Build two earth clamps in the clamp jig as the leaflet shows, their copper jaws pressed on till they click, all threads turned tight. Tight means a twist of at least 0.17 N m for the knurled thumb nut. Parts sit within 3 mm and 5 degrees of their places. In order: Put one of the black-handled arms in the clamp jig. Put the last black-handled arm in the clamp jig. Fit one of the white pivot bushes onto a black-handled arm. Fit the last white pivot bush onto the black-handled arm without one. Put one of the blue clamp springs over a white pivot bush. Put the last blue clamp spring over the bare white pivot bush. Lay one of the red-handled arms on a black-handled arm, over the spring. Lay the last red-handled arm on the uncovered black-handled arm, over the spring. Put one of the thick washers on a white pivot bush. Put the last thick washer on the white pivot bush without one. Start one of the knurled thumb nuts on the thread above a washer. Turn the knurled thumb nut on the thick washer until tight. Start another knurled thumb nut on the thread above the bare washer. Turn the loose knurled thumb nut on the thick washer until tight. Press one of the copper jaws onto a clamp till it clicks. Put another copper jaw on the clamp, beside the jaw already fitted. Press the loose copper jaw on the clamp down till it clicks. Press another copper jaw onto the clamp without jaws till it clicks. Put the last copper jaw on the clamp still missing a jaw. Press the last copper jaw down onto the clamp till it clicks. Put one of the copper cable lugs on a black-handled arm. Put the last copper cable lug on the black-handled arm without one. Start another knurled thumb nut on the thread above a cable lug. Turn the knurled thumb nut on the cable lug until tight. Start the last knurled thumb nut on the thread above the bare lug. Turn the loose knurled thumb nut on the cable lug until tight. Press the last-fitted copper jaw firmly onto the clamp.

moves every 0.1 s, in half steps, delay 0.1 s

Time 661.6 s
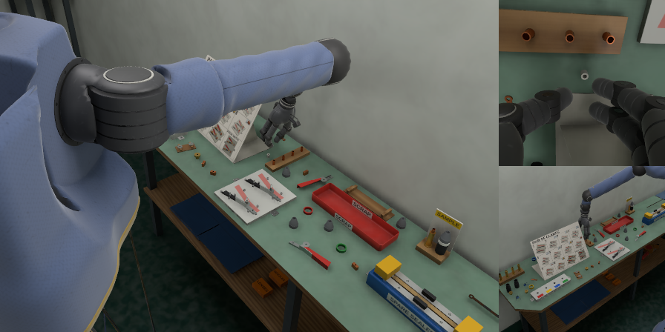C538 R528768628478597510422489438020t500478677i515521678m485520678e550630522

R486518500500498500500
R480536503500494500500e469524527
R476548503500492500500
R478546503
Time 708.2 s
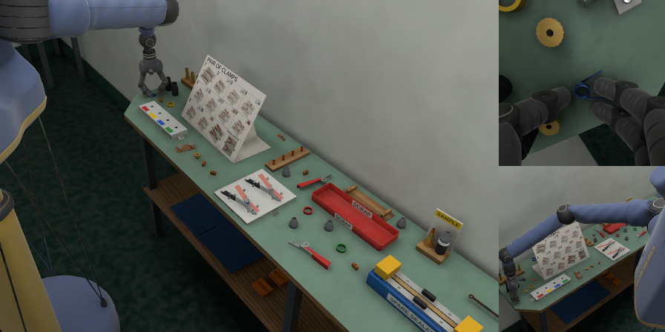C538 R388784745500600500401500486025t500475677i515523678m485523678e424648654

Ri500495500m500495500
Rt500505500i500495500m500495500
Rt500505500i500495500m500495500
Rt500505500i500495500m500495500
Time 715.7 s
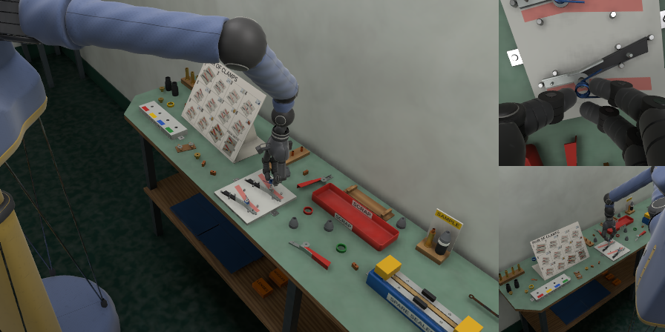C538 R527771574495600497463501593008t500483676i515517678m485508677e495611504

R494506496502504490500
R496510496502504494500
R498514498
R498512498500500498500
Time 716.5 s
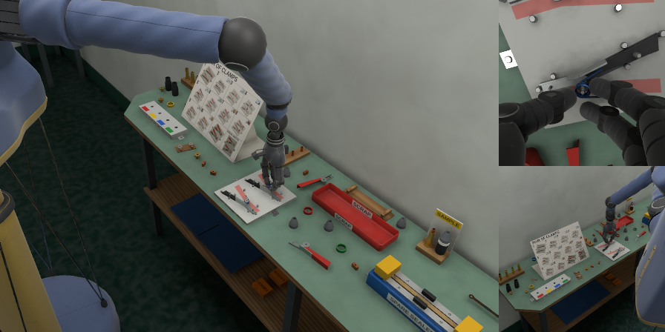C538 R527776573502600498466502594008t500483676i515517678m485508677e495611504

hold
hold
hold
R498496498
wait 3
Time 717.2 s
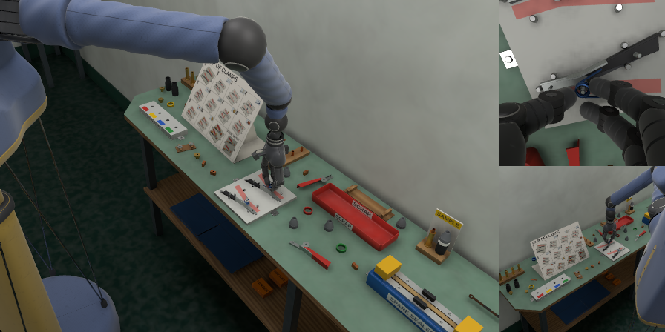C538 R527776573502600498465502594008t500482677i515517678m485508677e495611504

R498496498500498500500
R498498500
R498500500
R498502498
R498506498
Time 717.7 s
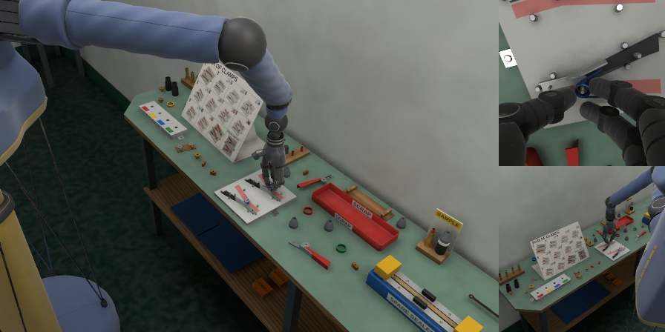C538 R527776573501600498465502594008t500482677i515517678m485508677e495611504

R498508498
R498508498
R498506498
R498504498
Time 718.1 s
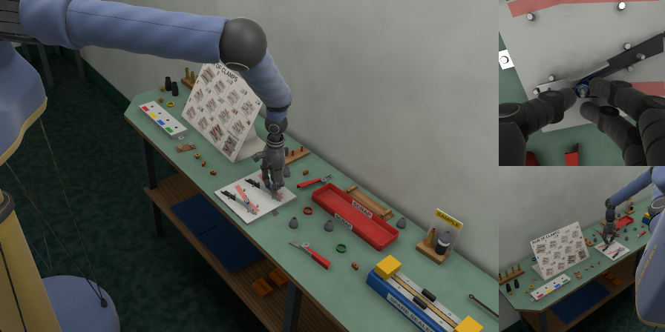C538 R527779573501600498465502593008t500482677i515517678m485508677e495612506

hold
hold
hold
Ri500498500
Rt500501500i500499500
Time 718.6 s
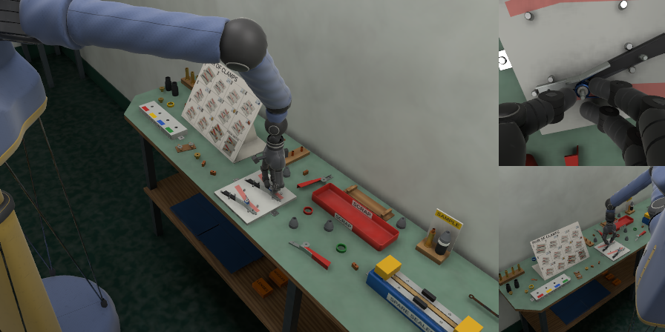C538 R527780573501600498465502594008t500482677i515517678m485508677e495612506

Rt500498500i500501500m500502500
Rt500497500i500503499m500503500
Rt500495500i500504499m500505500
Ri500504500m500505500
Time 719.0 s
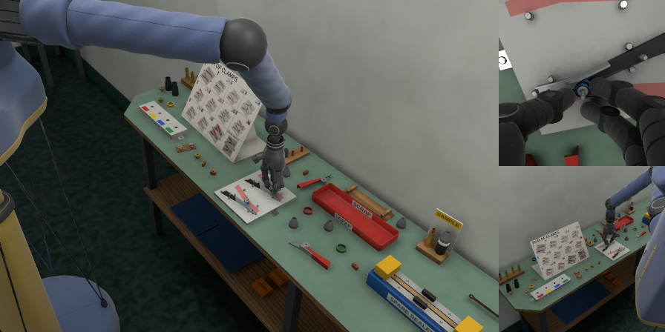C538 R527780573501600498465502594011t500481677i515518678m485510677e495612506

Rt500498500i500501501m500508501
Rm500507501
Ri500499500m500506501
hold
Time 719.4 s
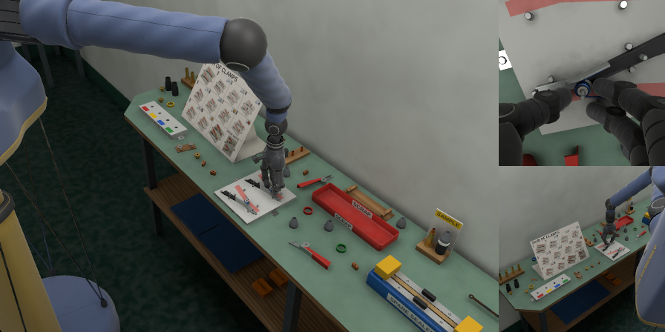C538 R527780573501600498465502594020t500477677i515521678m485518678e495612506

hold
R498488500
R498474500
R496452498
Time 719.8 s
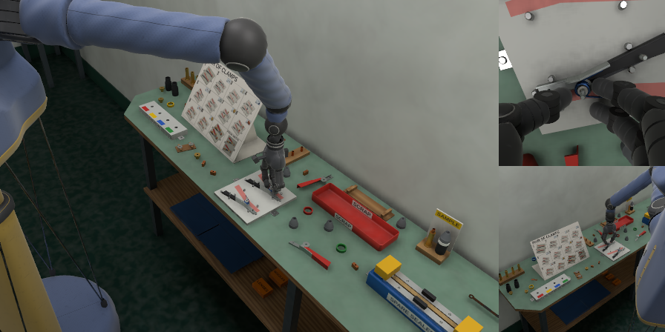C538 R527778573501600498465502594020t500477677i515520678m485520678e495611505

R498436494500498500500
R503434484500488500500
R509440466500474500500t500496500i500504500m500504500
R518458441500454502500i500505500m500505500e487480456
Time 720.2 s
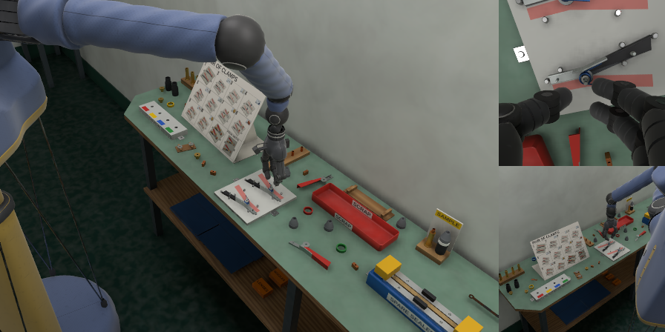C538 R528767572502600498461502592020t500477677i515520678m485520678e493607498

R527478421500438504500t500496500e487480462
R533490407500428502500e487476466
R537494399500422502500e487476468
R537496397500420502500
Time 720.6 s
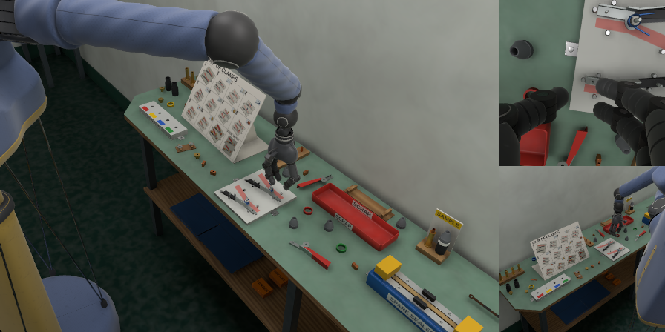C538 R535762553501600499421501561030t500473677i515525678m485525678e489599485

R535496397500420500500
R535496395500420500500
R537498395500418500500e496480496
R538504393500416500500e500488504
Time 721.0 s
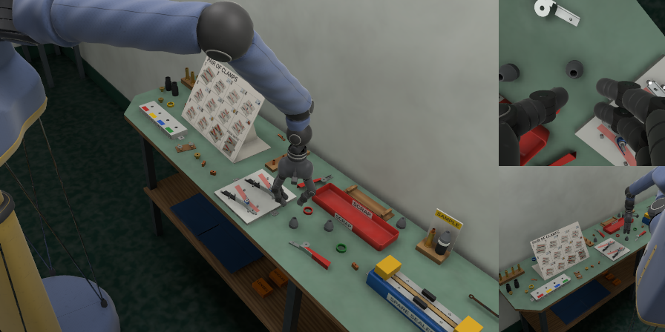C538 R543761530500600500400500503030t500473677i515525678m485525678e486592481

R537512399500418500500e507494518
R531518409500428500500e511506524
R526518427500442500500e511514522
R516514447500458500500
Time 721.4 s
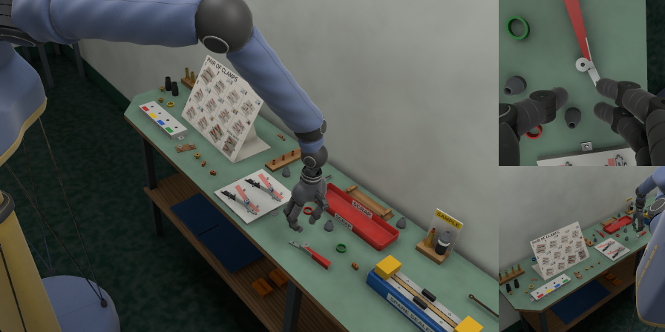C538 R551765508499600500415499447030t500473677i515525678m485525678e487590483

R509508466500472500500
R503504480500484498500
hold
hold
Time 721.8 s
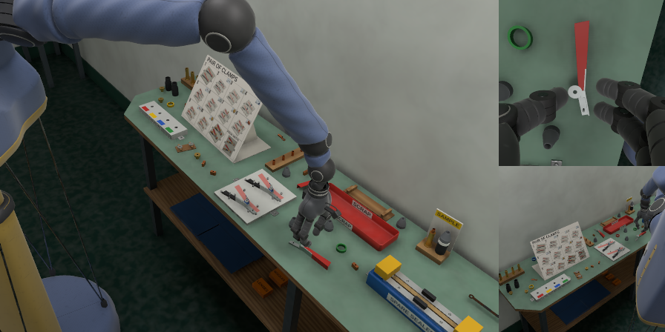C538 R554768502500600500426500432030t500473677i515525678m485525678e487590484

hold
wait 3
R498498502
hold
hold
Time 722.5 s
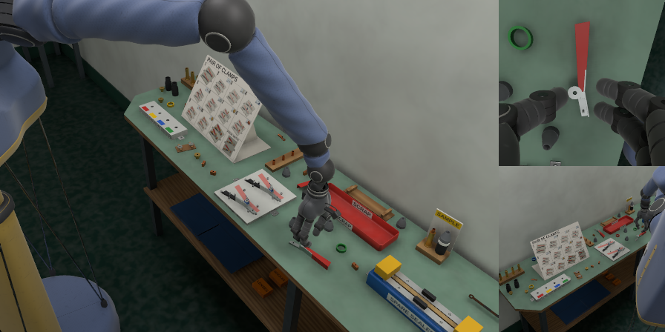C538 R554768502500600500426500432030t500473677i515525678m485525678e487590484

hold
R500506498
R504518494
R508538490
R510552486
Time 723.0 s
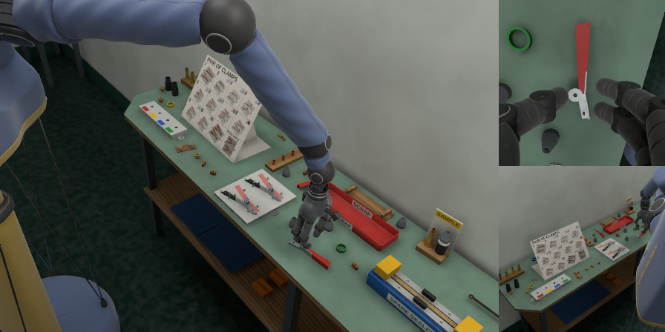C538 R555771501500600500426500433030t500473677i515525678m485525678e489594488

R508550490
R504540494
R498526498
R496514500
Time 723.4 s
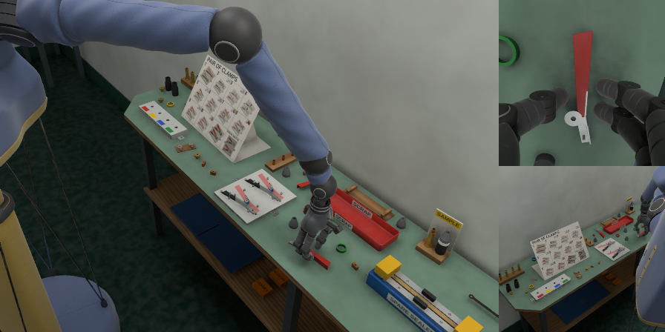C538 R557782499499600500426500432030t500473677i515525678m485525678e492602494

R496508498
R498504498
hold
Rm500501500
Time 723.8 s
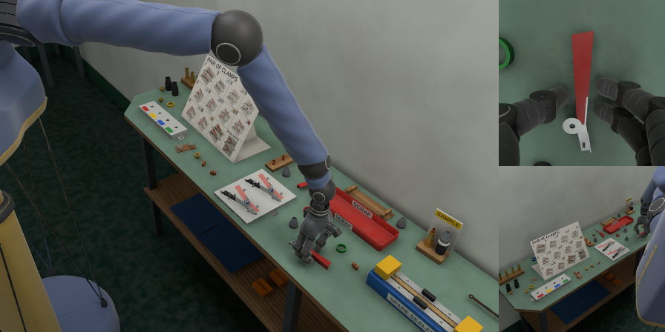C538 R556784499500600500426500432030t500473677i515525678m485525678e492603495

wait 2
R498498500
R498494500
R496492500
R496488500
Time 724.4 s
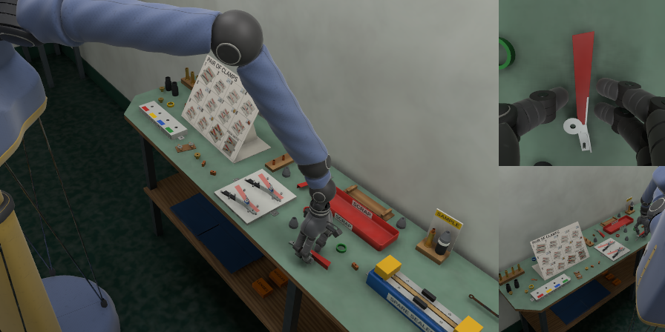C538 R557784499500600500426500432030t500473677i515525678m485526678e492603494

hold
R496494498
hold
Rt500505500i500495500m500495500
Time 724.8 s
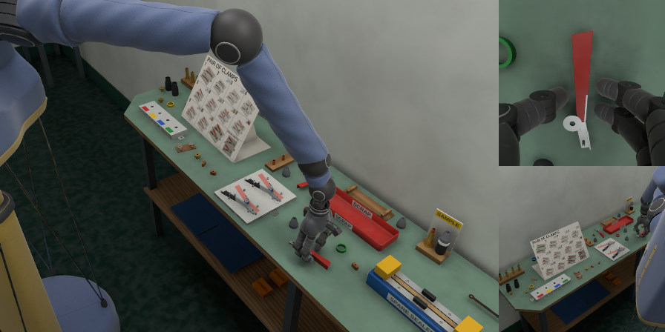C538 R556783499500600500426500432030t500473677i515525678m485526678e492602494

hold
Rt500505500i500495500m500495500
Rt500505500i500495500m500495500
Rt500505500i500495500m500495500
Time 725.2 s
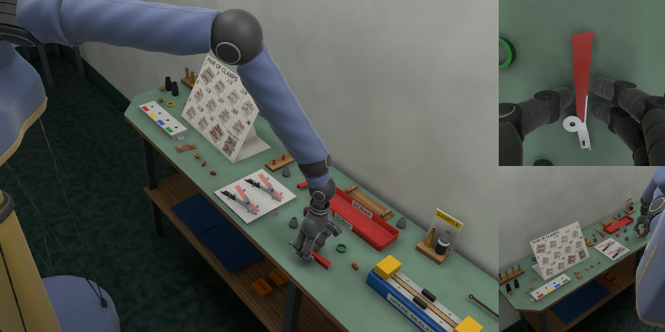C538 R556783499500600500426500432020t500478677i515521678m485521678e492602494

Rt500505500i500495500m500495500
Rt500505500i500495500m500495500
Rt500501500i500495500m500495500
Rt500502499i500499499m500499499
Rt500505497i500497498m500497498
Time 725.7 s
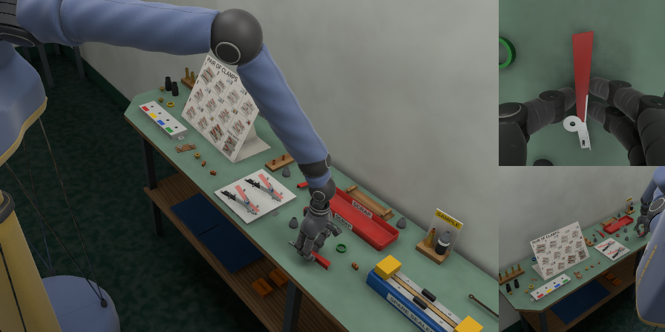C538 R556783499500600500426500432011t500482677i515515679m485516679e492602494

Rt500509496i500496497m500496497
Ri500495498m500495498
Ri500494498
hold
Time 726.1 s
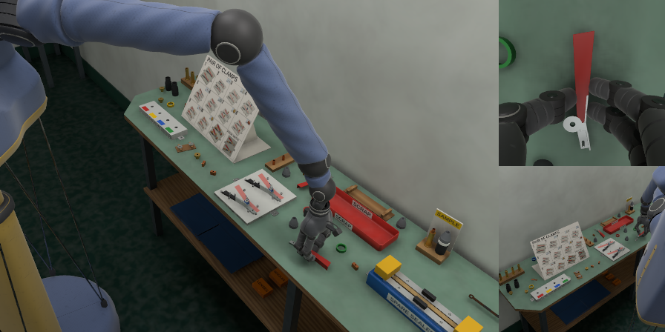C538 R556783499500600500426500432010t500484676i515516678m485516677e492602494

hold
hold
hold
R498494498
hold
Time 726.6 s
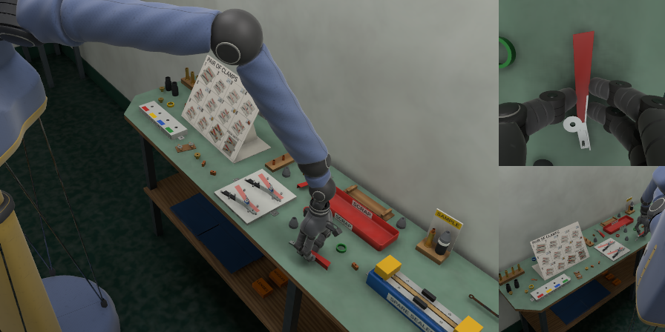C538 R556783499500600500426500432010t500484676i515516678m485516678e492602494

hold
hold
R496486500
R496472500
R498450502500504500500e491482480
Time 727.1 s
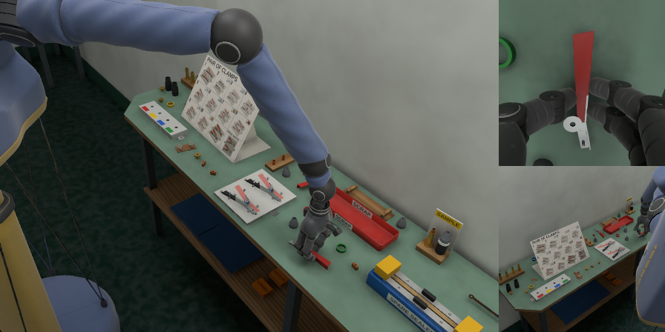C538 R556781499500600500426500432010t500484676i515516678m485516678e491600492

R496430510500512500500e487474468
R491414532500534500500
R488406554500558500500
R486402570502576500500
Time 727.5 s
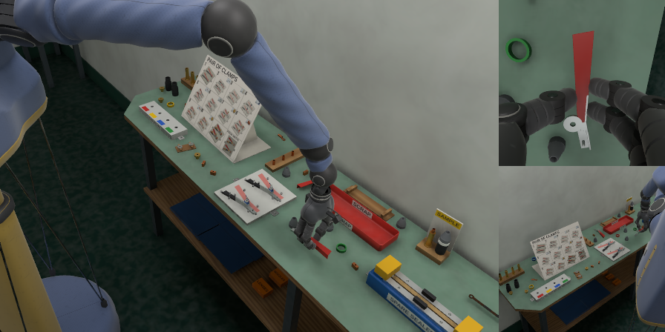C538 R555765504501600500415500447010t500484676i515516678m485516678e486589482

R485398581502586500500
R485396585500590500500e483496465
R485396585502590502500
R483400585502590502500
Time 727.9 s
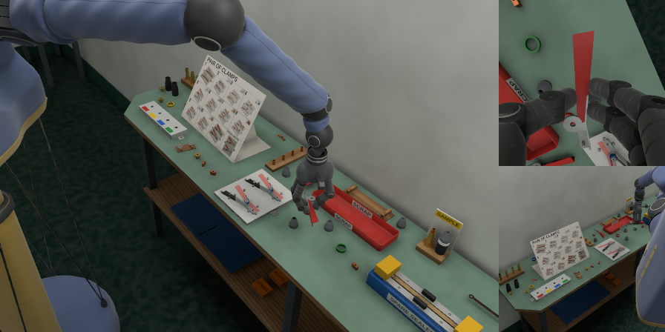C538 R553743521502600500400502510010t500484676i515516678m485516678e480584471

R479406583502590502500
R471428579502588500500e504522500
R464452573502584500500e508532504
R454480568502580502500e512532512
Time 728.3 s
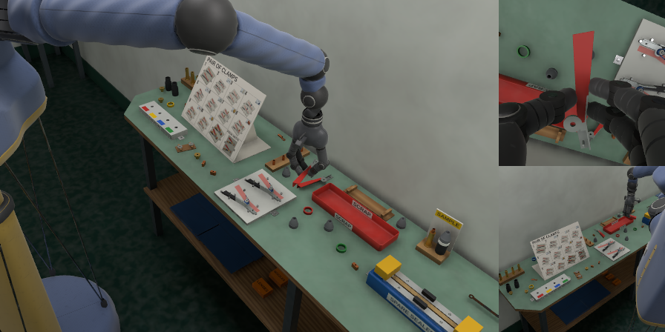C538 R547726538503600500429502570010t500484676i515516678m485516678e479587468

R446502560502578502500e512532512
R440522550502578500500e512532514
R435540540502578500500e510530510
R431552534504578500500e510534510
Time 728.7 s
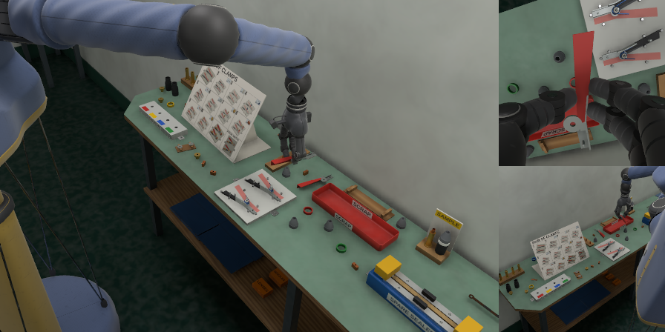C538 R538727549503600500474501596010t500484676i515516678m485516678e480591468

R429560528504578500500
R427566524504578502500
R427568524504578502500
R427568526504578500500e515532524
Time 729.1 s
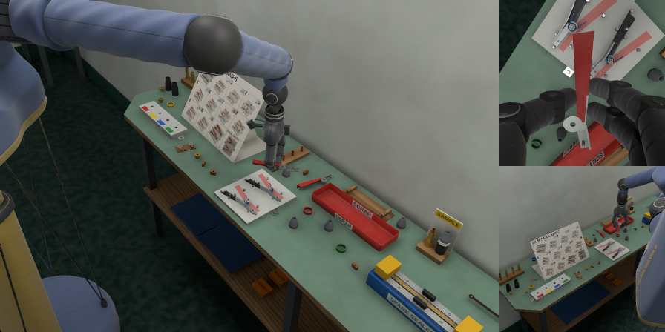C538 R520743557503600501540498592010t500484676i515516678m485516678e483598472

R425570525504578500500e517532529
R425572525504578500500e519530535
R441570518504562500500
R462566511504538500500
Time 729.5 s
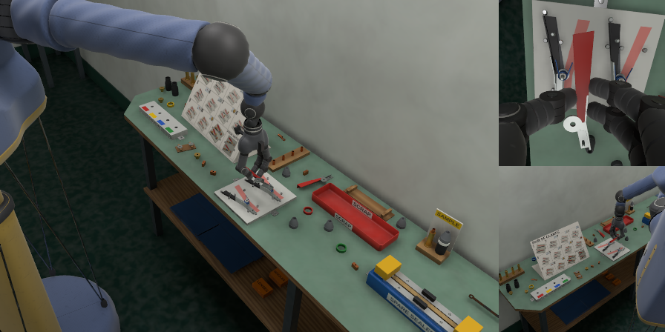C538 R505759563504600501584496555010t500484676i515516678m485516678e487605479

R480552505502520502500
R492532500
R498514498
hold
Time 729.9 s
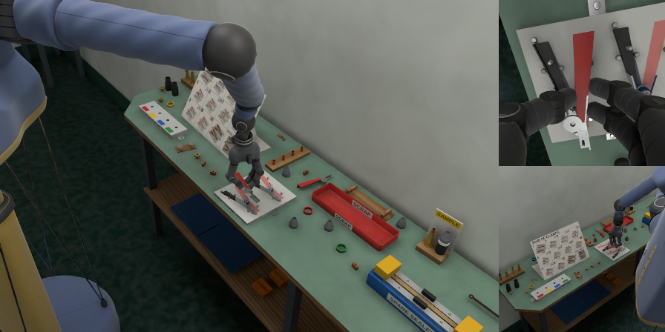C538 R501770564503600501590497543010t500484676i515516678m485516678e489607485

hold
R496496498
hold
hold
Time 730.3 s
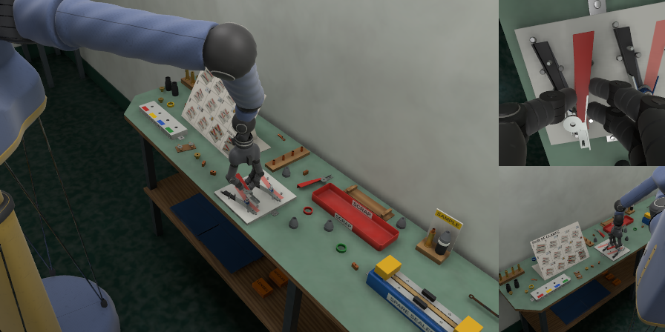C538 R501770564503600502590497543010t500484676i515516678m485516678e489607485

R500502498502500498500
R502508496502500496500
R500512496
R498514498
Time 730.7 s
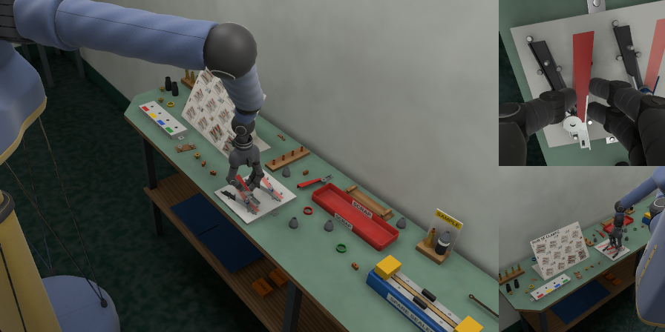C538 R502773563505600502590495543010t500484676i515516678m485516678e489607486

R498510500
R498504500t500506498m500494498
R498502498
R498500498
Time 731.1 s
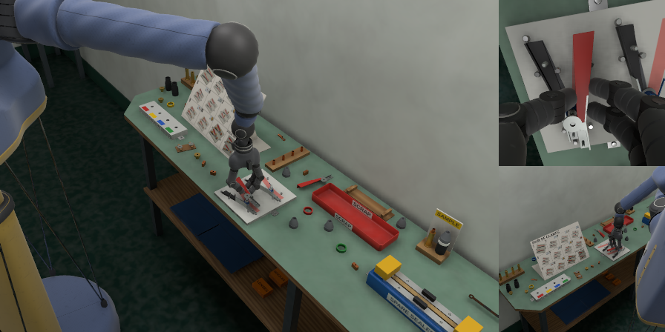C538 R502775564505600502590495543010t500483676i515516678m485516678e490607488

hold
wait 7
R496496498500498502500
R496500498
R498502500
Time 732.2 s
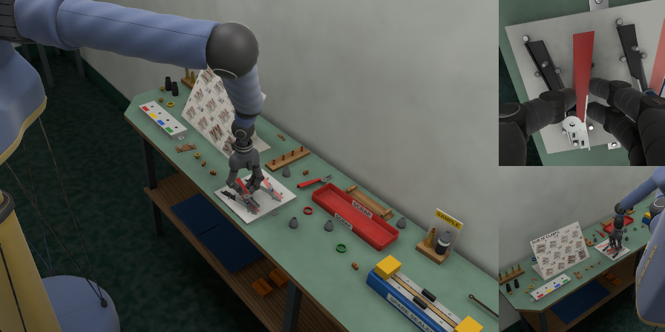C538 R502775563504600502590495544010t500483676i515516678m485515678e490607488

R498504500
R498506498
R498508498
R496508500e502510506
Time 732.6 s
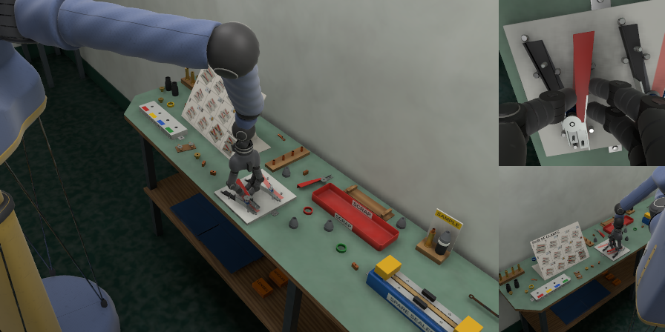C538 R502777563504600502590496544010t500483676i515516678m485515678e491608490

R496506500e502510508
R498504500
R498502498
R498502498
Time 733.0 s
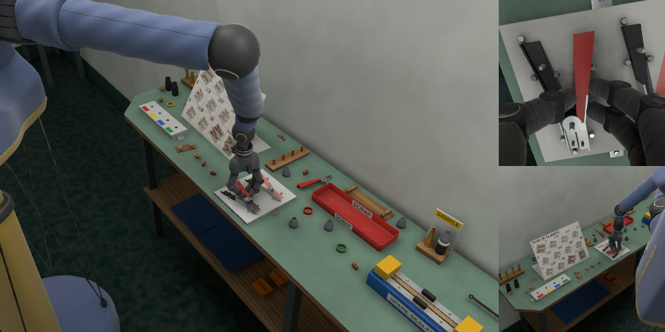C538 R502779564504600502590496544010t500483676i515516678m485515678e491609491

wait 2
Rt500505499i500495499m500496499
Rt500502500i500498500m500499500
Rt500499500i500501500m500501500
Rt500498500i500502500m500502500
Rt500497500i500504500m500503500
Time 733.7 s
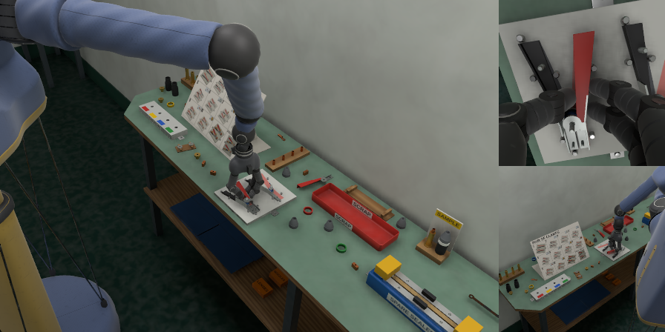C538 R502780564504600502590496544013t500482677i515517678m485517678e491609491

Rt500496500i500505500m500504500
Rt500495500m500504500
Rm500504500
hold
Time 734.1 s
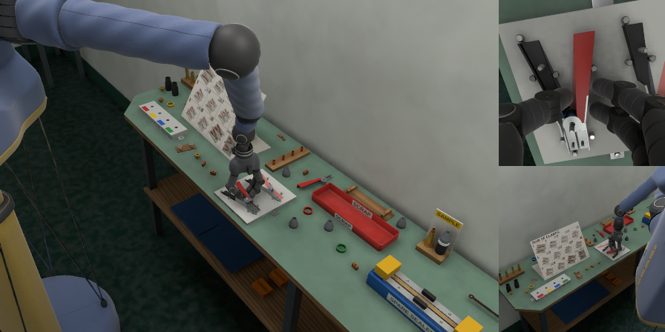C538 R502780564504600502590496544021t500477677i515522678m485521678e491609491

Ri500501500
Rt500498500
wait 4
R496488498t500498501
R496476498
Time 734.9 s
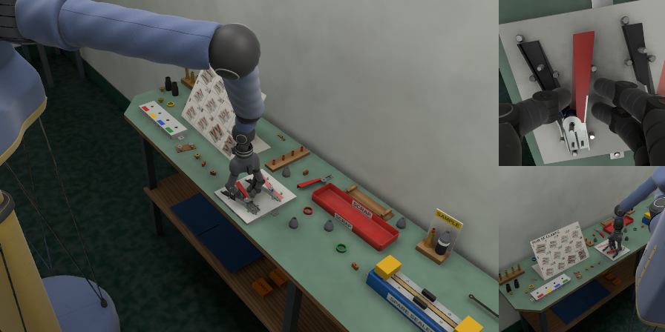C538 R502779564504600502590496544024t500476676i515522678m485522678e491609490

R498458498t500499500
R500442498t500501500
R510436502500494500500
R522438509500484500500t500498500i500503500m500503500
